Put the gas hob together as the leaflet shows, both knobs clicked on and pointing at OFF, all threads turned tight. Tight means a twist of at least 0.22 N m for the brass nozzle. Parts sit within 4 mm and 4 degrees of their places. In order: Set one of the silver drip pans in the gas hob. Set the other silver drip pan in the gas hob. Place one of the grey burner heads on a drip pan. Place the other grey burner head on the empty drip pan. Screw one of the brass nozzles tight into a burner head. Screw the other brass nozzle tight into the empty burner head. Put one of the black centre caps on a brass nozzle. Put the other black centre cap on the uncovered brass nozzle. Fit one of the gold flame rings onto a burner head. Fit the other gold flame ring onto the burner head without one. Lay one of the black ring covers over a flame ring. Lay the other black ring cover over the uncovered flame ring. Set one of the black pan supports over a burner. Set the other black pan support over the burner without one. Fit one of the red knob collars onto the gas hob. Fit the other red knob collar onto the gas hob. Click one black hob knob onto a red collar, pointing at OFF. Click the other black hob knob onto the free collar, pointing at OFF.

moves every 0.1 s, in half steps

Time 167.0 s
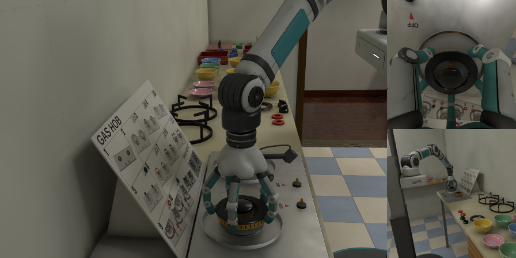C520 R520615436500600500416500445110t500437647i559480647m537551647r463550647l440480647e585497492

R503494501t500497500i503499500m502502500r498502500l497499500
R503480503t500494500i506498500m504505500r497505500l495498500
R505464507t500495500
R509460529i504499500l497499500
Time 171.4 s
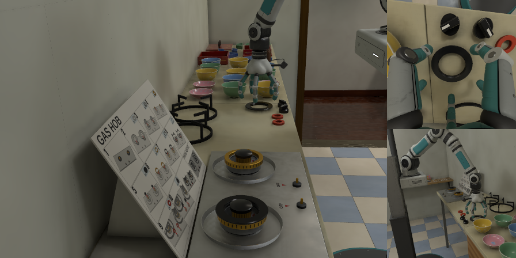C520 R562615647500600500417500445122t500431647i565478647m541555647r459555647l435478647e601469603

R501498497
hold
hold
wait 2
R501500497
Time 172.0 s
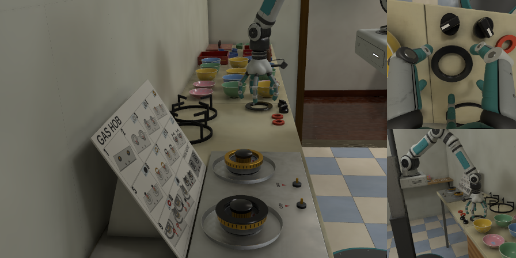C520 R562615647500600500416500445122t500431647i565478647m541555647r459555647l435478647e601469603

R502500495
hold
hold
hold
R502516499500498500500
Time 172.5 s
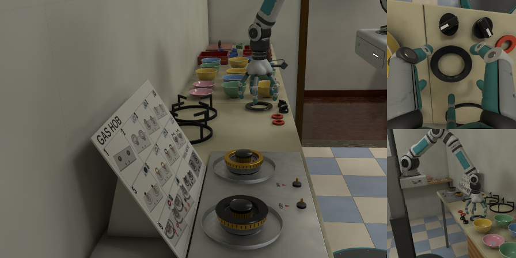C520 R562615646500600500416500445122t500431647i565478647m541555647r459555647l435478647e601469603

R502534499
R502542499
R502540499t500503500i499501500m499499500r501500500l500501500
R504528499t500506500i496502500m497496500r503497500l504502500
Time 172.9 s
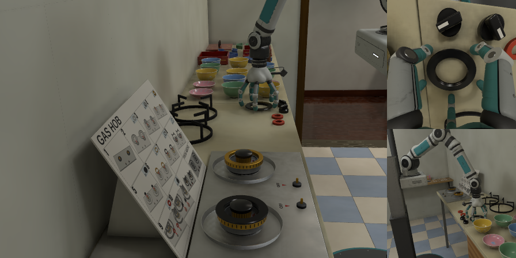C520 R562624646500600500417500444121t500431647i565479647m540555647r460555647l435479647e599475606

R502512499t500509500i492503500m495493500r505494500l507503500
Rt500510500i490503500m494492500r506491500l510503500
Ri495501500m497496500r506491500l510503500
Rt500494499i495501500m500501500r502496500l504501500
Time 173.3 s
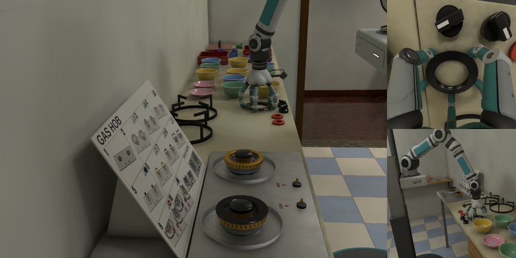C520 R562625647500600500417500444108t500439647i560481647m537551647r464551647l441481647e598476607

Rt500495499i499500500m500499500r500499500l500501500
R503502497t500500499i494502500m496495500r503496500l504502500
Rt500506500i489504500m493490500r506491500l510504500
Rt500509500i486505499m491488499r509488499l514505499
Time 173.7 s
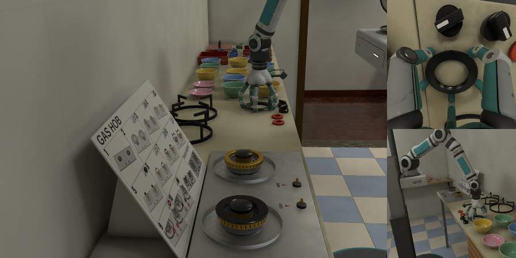C520 R562625647500600500417500444108t500437646i559481647m536550647r464550647l441481647e598476607

R503500497i486505499
R501488491m492489499l514505499
R499474479
R490468452
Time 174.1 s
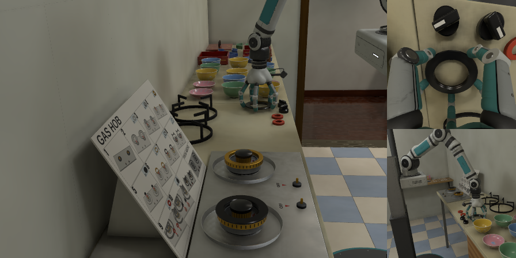C520 R562623645500600500417500444106t500438647i558481647m536549647r464549647l442481647e599474605

R485470422
R481476405
R478482397
R477486395
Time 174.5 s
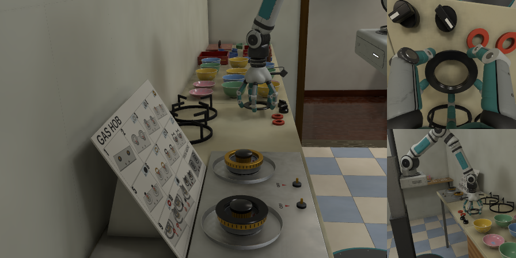C520 R557618625500600500417500444106t500438647i558481647m536549647r464549647l442481647e595466594

R478484397
R478484397
R479486394498500501500
R477486395
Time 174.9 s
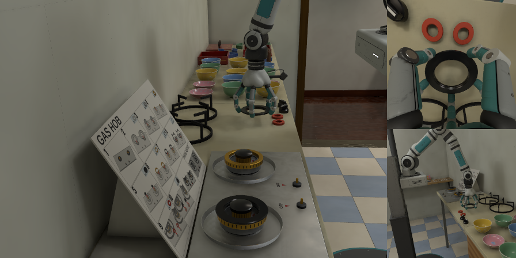C520 R552615602500600500417500444106t500438647i558481647m536549647r464549647l442481647e591461581

R478484397
R478484397
R478486397
R478486397
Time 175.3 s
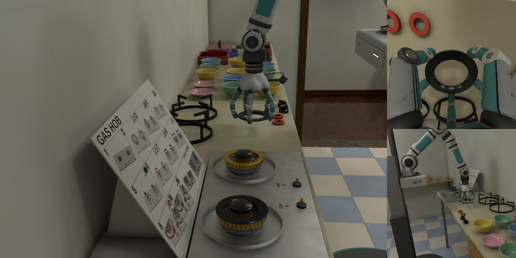C520 R547613579500600500417500445106t500438647i558481647m536549647r464549647l442481647e588458567

R476484398
R476484398
R476484398
R476484398
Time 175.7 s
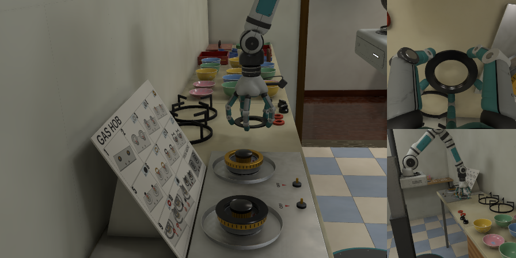C520 R541610555500600500417500445106t500438647i558481647m536549647r464549647l442481647e587456552

R479486399
R479486399
R476484398
R477484400
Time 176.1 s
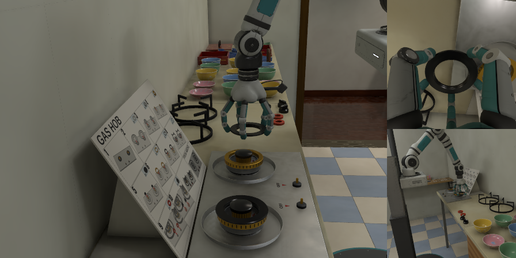C520 R536607532500600500417500445106t500438647i558481647m536549647r464549647l442481647e587456539

R477486400
R478488402
R480492407501500502500
R486500428
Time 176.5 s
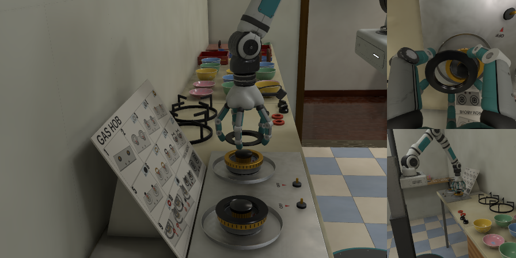C520 R530605510500600501417500445106t500438647i558481647m536549647r464549647l442481647e587459528

R492510452
R496524478
R499532496
R503524503
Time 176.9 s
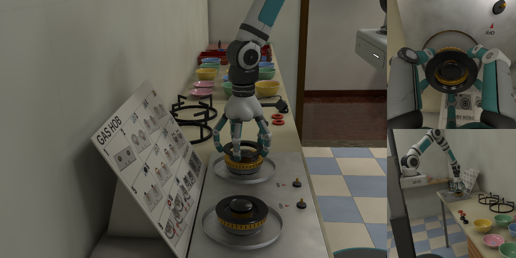C520 R529610503500600501417500445106t500438647i558481647m536549647r464549647l442481647e585464524

R503510503
hold
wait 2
R501498502
hold
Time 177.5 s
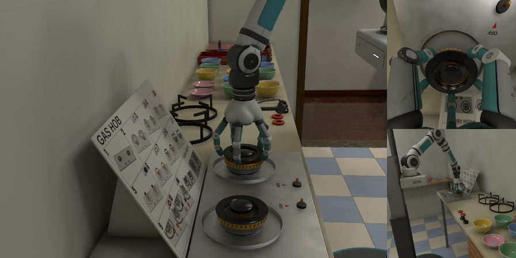C520 R529612503499600501417500445106t500438647i558481647m536549647r464549647l442481647e584465523

R503500503
hold
R503502503
R503504501
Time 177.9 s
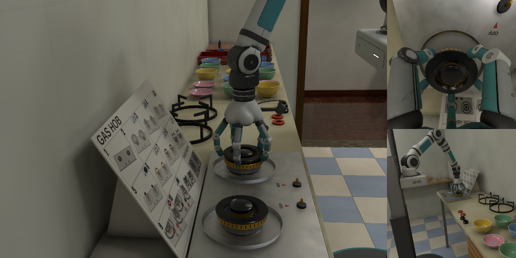C520 R529613503499600501417500445106t500438647i558481647m536549647r464549647l442481647e584465523

R503504501
R503502501
hold
hold
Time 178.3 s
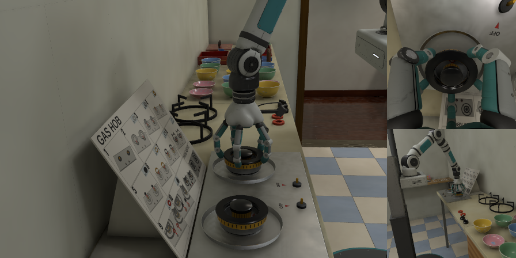C520 R529614503499600501417500445106t500438647i558481647m536549647r464549647l442481647e583466523

hold
hold
hold
R502496506
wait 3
